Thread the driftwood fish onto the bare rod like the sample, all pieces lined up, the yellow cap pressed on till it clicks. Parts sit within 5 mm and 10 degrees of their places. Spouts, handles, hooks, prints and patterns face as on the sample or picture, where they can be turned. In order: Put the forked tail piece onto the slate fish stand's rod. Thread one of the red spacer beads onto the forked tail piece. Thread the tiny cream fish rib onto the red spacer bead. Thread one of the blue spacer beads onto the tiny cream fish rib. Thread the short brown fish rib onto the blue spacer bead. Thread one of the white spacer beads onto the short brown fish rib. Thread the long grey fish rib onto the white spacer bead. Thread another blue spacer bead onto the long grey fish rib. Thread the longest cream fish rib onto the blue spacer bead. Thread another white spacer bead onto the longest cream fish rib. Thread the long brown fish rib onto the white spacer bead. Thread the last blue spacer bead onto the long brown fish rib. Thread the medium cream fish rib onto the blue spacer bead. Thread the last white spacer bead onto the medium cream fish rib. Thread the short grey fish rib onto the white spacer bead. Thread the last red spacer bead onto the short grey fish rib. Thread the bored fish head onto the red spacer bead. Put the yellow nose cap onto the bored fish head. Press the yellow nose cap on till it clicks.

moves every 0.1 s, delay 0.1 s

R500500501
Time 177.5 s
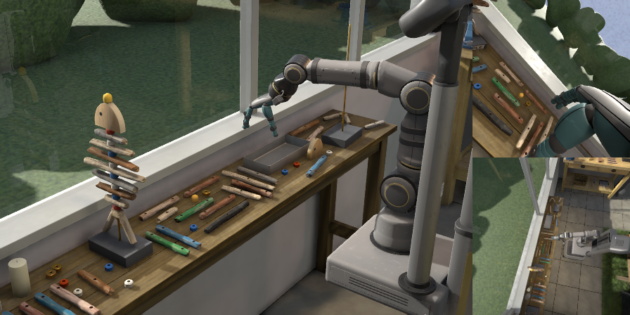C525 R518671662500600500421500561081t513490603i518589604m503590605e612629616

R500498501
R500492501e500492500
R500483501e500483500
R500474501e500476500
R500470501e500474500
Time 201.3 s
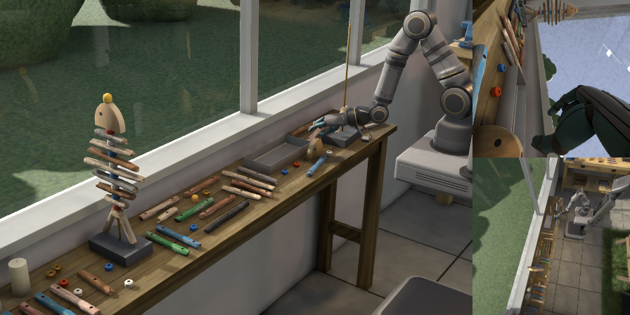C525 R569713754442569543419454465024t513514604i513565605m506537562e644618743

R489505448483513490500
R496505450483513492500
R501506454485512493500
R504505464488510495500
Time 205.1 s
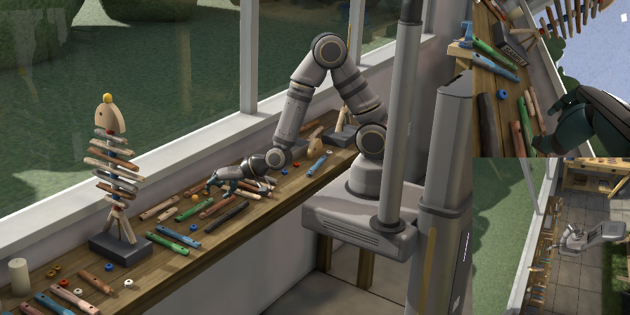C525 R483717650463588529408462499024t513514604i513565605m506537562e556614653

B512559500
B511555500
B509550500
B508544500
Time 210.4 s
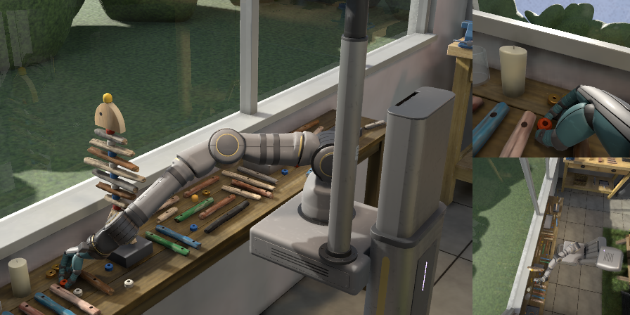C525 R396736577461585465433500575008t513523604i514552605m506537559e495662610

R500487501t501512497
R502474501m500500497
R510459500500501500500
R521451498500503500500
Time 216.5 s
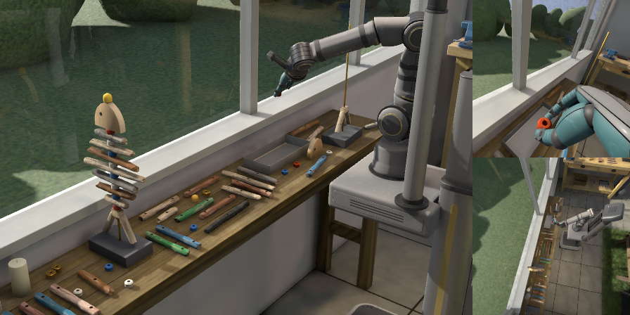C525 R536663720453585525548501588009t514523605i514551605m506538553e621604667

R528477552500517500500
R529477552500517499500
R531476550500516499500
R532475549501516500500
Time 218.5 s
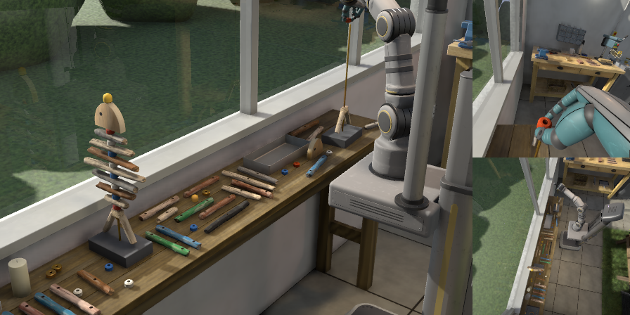C525 R600626799479585548592501539008t515524604i513553606m506538553e612606692

hold
hold
hold
hold
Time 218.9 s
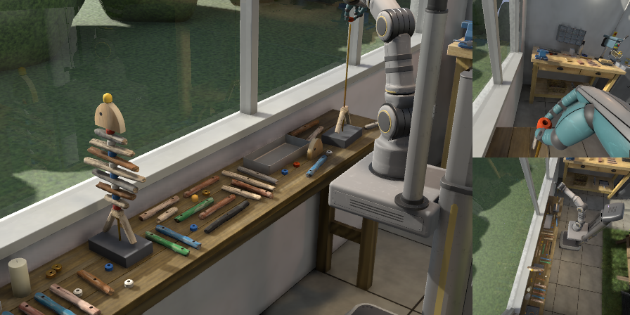C525 R601626800479585548592501539009t514524604i513552606m506538553e612606692

R499500500
R499501499
hold
hold
hold
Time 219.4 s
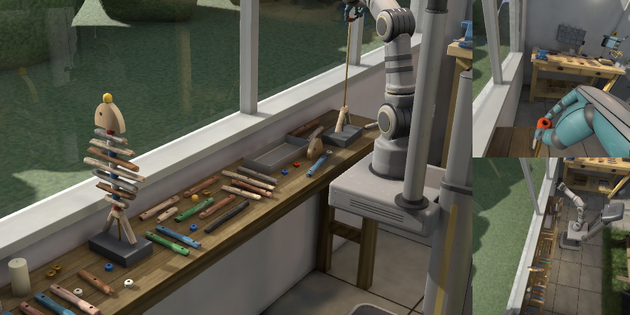C525 R601626800479585548592500539009t514524604i513552606m506538553e612606692

R500502501
R501504501
R501505500
R501505500
R500505500
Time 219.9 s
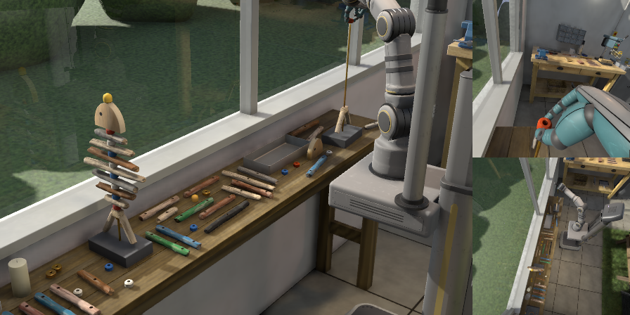C525 R601627800479585548592500539009t514524604i513552606m506538553e612606692

R500505501
R500505501
R500505500
hold
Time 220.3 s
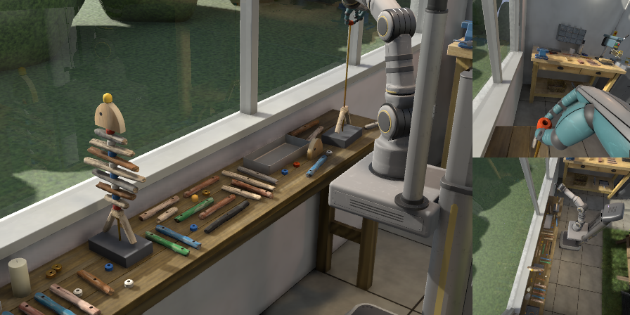C525 R601629800479585548592500539009t514524604i513552606m506538553e612606691

hold
hold
R499510501
R499522501t499512497
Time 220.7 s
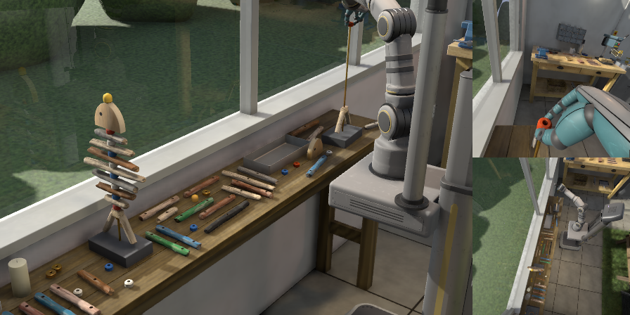C525 R601631799479585548592500539009t514524604i513552606m506538553e612606691

R499538501
R500550500
R500558500
R500562500
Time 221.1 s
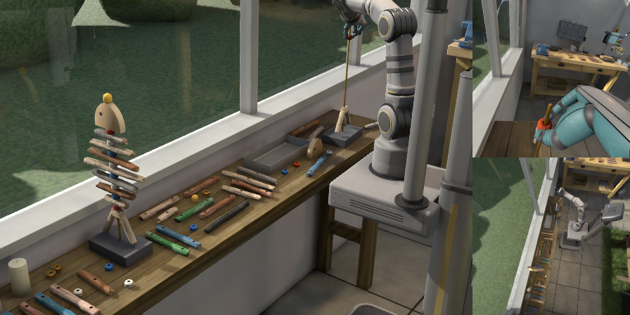C525 R601647800479585548592500539009t513523604i513551605m506538553e613606690

R500563500
R500564500
R499563500
R499563500
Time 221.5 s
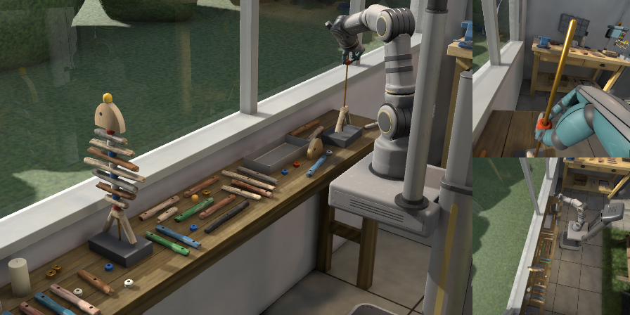C525 R601670800479585548592500539009t513523604i513551605m506538553e611607694

R500563500e493508522
R500562500
R500556500
R499549500
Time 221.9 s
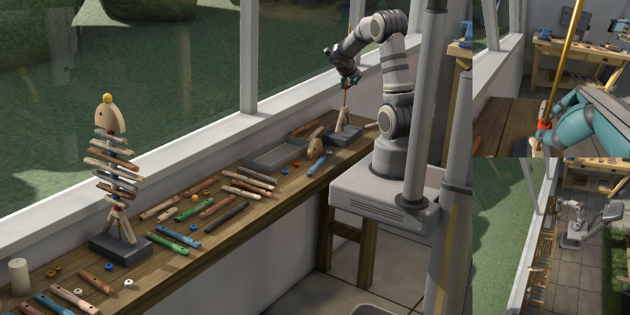C525 R601689800479585548592500539009t513523604i513551605m506538553e609609700

R500538500
R500528500
R500516500t501513496i502488496
hold
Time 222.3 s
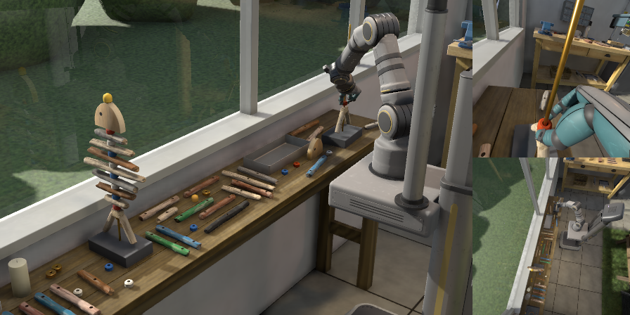C525 R601703799479585548592501539009t513523604i513551605m506538553e605613707

hold
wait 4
R501499501
hold
hold
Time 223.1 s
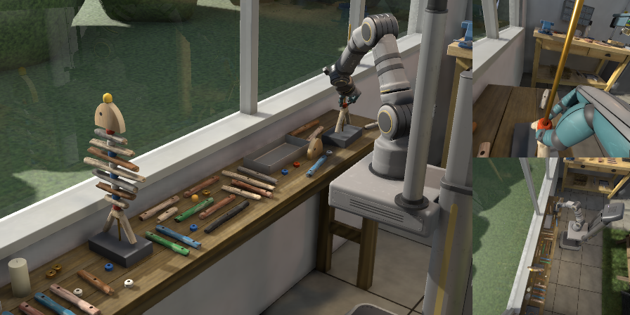C525 R602703799479585548592500539009t513523604i513552605m506538553e605614708

hold
R499501500t501510497i501491497
R499502500t500503499i500497499
Rt500499500i500501500
R500501500t500499500i500501500
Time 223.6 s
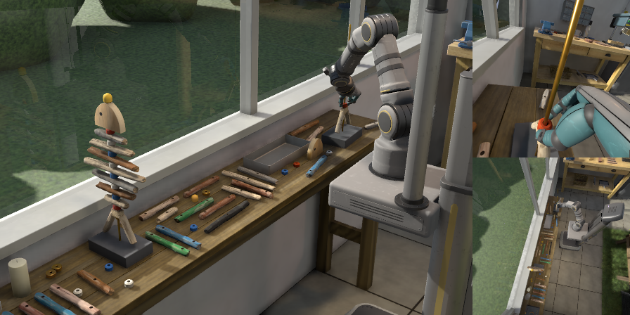C525 R601704800479585548592500539010t513523604i513553606m506538553e605614708

Rt500498500i500501500
R501499499t500498500i500502500
R503491493t500494500i500508500m500500501
R504483485i500509500m500500502
R498480475500499500500t500497500i500506500m500498506
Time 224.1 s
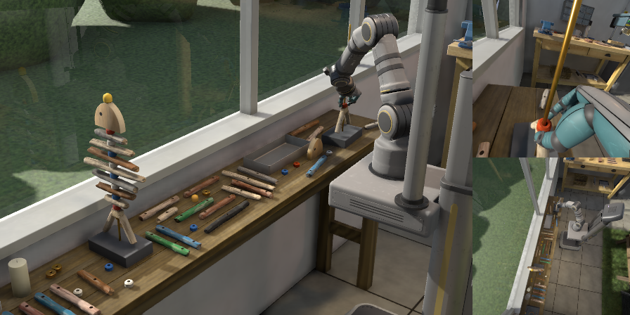C525 R602703799479585548592500539015t513519604i513556606m506538553e605613707

R488483467500496500500t500501500i500502500m500498506
R472492462500492500500t500501500m500499506
R460500460500487500500m499500504
R452507462500483499500
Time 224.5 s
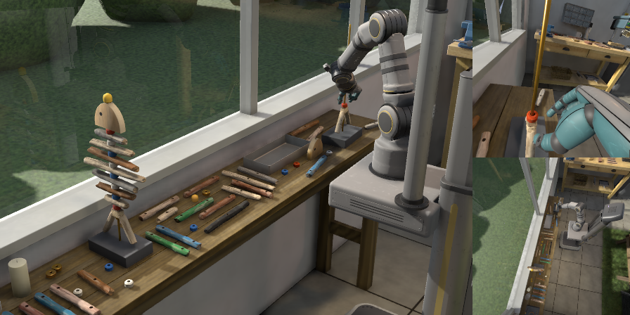C525 R598697788477585548590500543019t513517604i513562606m506536559e608608697

R450511464500479500500
R450513466499478500500m500501501
R450514467499477500500
R450514467499477500500
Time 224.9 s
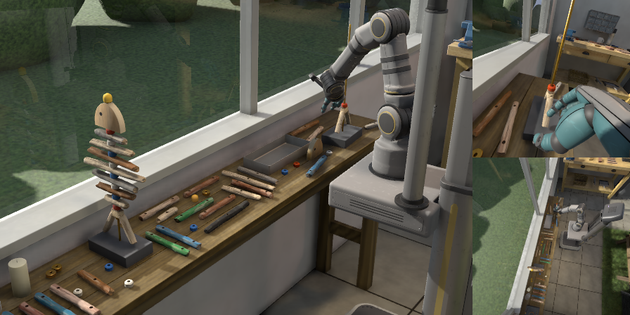C525 R581700775467585541578500563019t513517604i513562606m505536562e608606691

R451515467500477500500
R451514466500477501500
R451514466500476501500
R452514465499477500500
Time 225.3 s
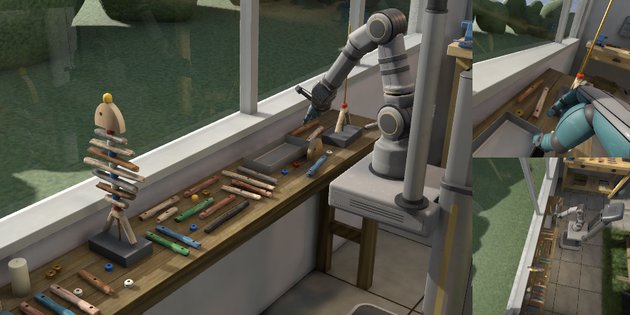C525 R562705762457585530557500582020t513517604i513562606m505537562e605607690

R453513464499477500500
R453513463500477500500
R453512463500477501500
R453512463500476501500
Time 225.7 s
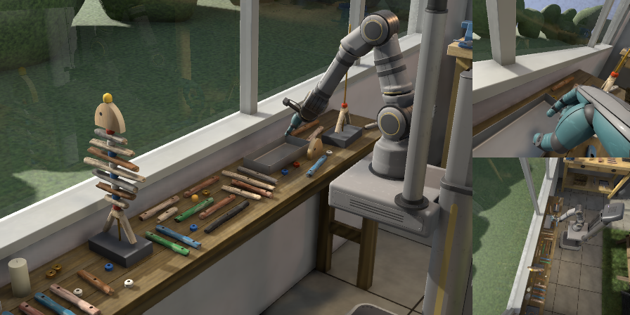C525 R545710749450585517531500595020t513517604i513562606m505537562e600608691

R454512462499476500500
R455512462499477500500
R454512461500477500500
R454511461500477501500
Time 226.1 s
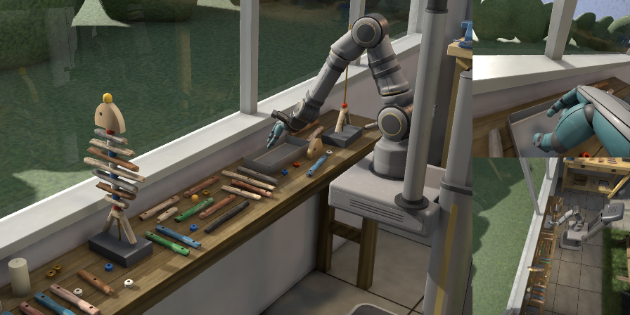C525 R528715735447585501502500600020t513517604i513562606m505537562e594611694

R455510460500477501500e482513511
R455509459499477501500
R455509459500477500500
R455508459500477500500
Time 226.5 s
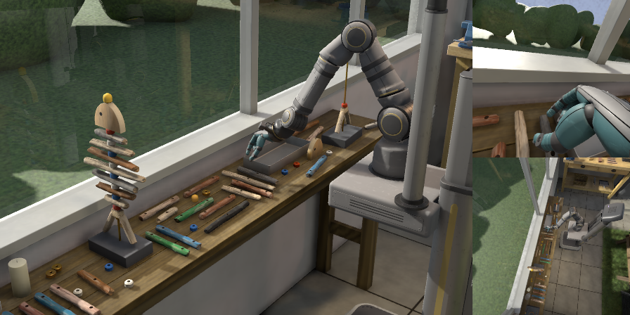C525 R509719718449585485471500596020t513517604i513562606m505537562e585617697

R455508459500477500500
R455506459499477501500
R455506458499477501500
R456505458500477501500
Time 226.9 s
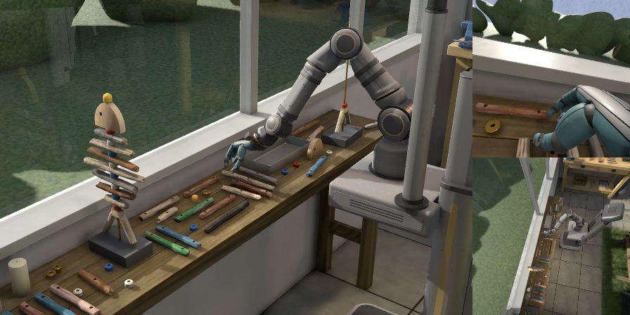C525 R495722705455585473448500586020t513517604i513562606m505537562e579621698

R456504457500477500500
R455504456500478500500
R455504455500479500500
R454505454500483501500
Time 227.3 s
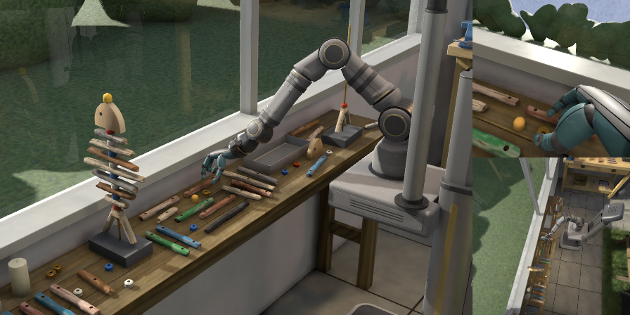C525 R479724689465585461426500568020t513517604i513562606m505537562e571629697

R455506454499488501500
R457509457
R461510461
R469510468
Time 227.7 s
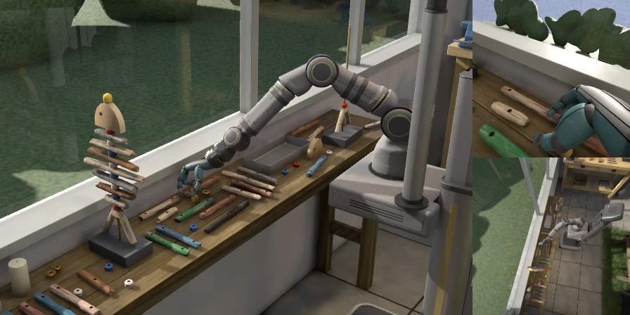C525 R462727671472585455416501554020t513517604i513562606m505537562e559642682

R478509477500500501500
R487505488
R495502496
hold
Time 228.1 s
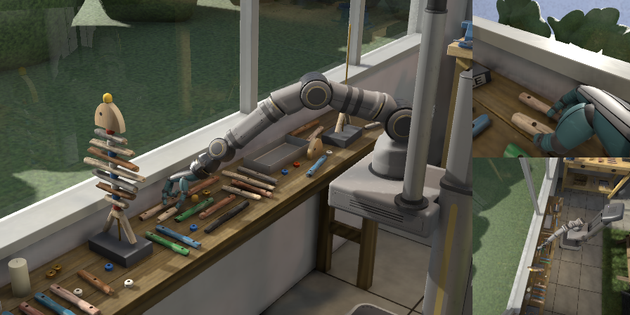C525 R454730663472585455415500553020t513517604i513562606m505537562e556648674

R500500500500500500500
hold
hold
R501499501
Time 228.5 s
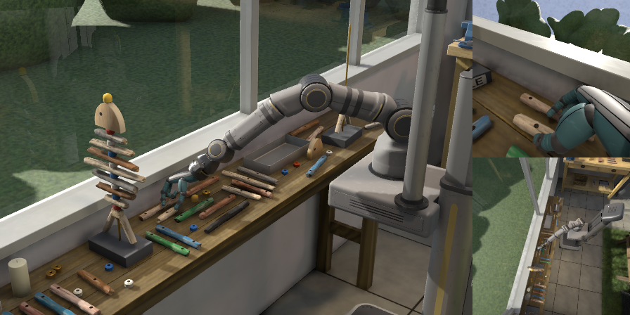C525 R454731663472585455416500554020t513517604i513562606m505537562e556649673

hold
hold
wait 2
R498507497
R495514493
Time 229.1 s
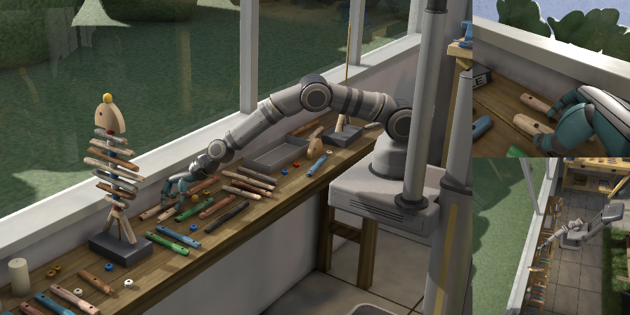C525 R454731663472585455416500554020t513517604i513562606m505537562e556649673

R494516492
R496511494
R498505497
R500502499
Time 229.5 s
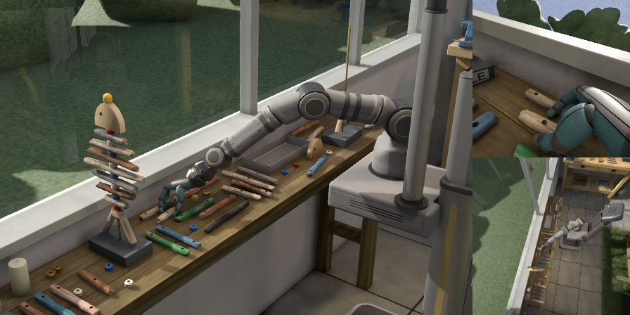C525 R452735660472585455416500554020t513517604i513562606m505537562e554654670

hold
hold
hold
Rt500502500i500496500
Rt500505500i500494500
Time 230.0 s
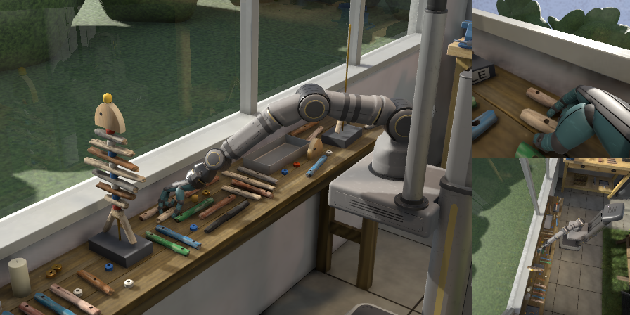C525 R452736660472585455416500554020t513517604i513562606m505537562e554655670

Ri500494500
Rt500504500i500494499
Rt500504500i500494499
Ri500494500
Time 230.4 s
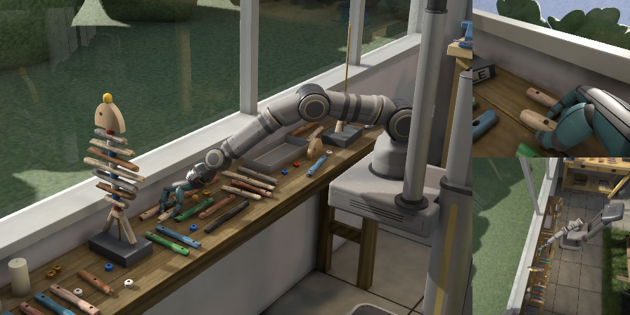C525 R452736660472585455416500554012t513522604i513556606m505537562e554655670

Rt500503499i500497499
Rt500508498i501492498m500500498
R500497501t501512497i502489496m500500497
R500488501
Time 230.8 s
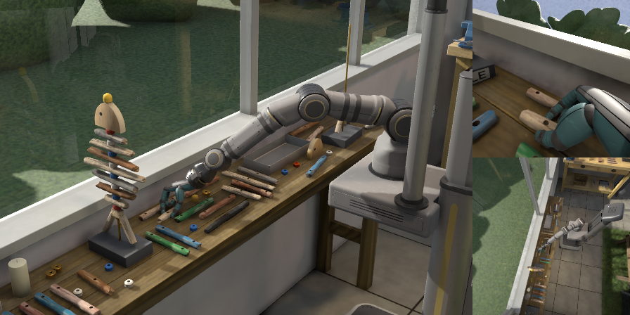C525 R452736660472585455416500554010t513523604i513553605m505537561e554655670

R501477502t501513497i502488496m500500497
R505463506
R510453511m500500497
R516448518
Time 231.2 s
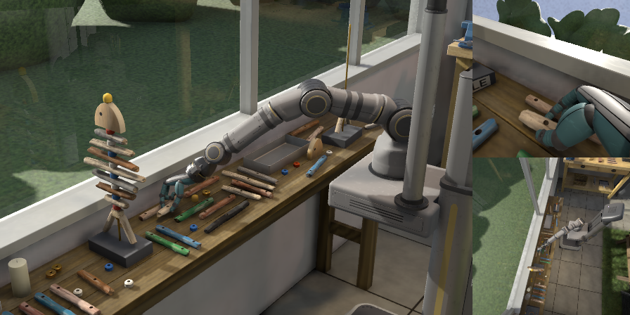C525 R452729660472585455416500554009t513523604i513553605m505537558e556650670

R521449525
R525452530m500500498
R528455533
R529457535
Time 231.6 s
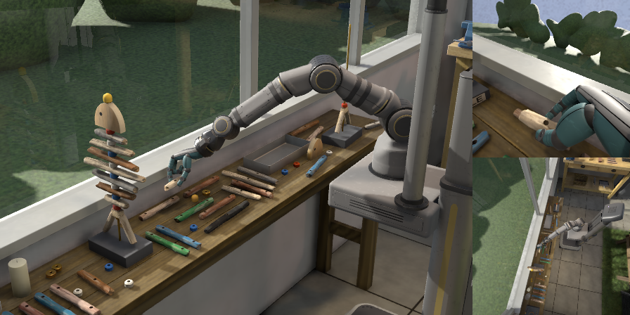C525 R460709669471584455416500554009t513523604i513553605m505537555e566630676

R528458536m500500498
R526458537
R525458538
R523458540e527479506
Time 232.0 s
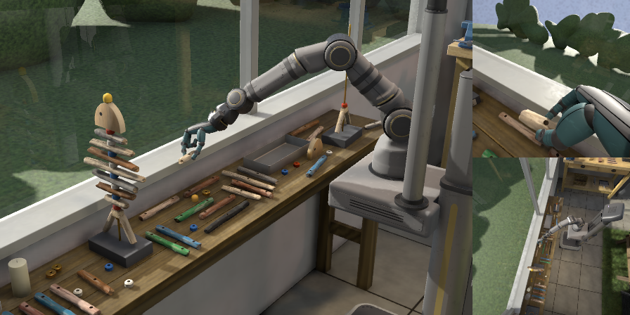C525 R470694682471585455416500554009t513523604i513553605m505537553e577619683

R521458540e525483504
R518461538
R515465534
R511472528
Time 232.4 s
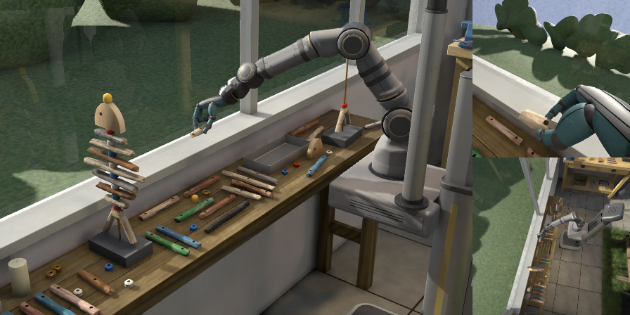C525 R476682694471585455416500554009t513523604i513553605m505537553e583614684

R508480521
R505488513
R502495506
hold
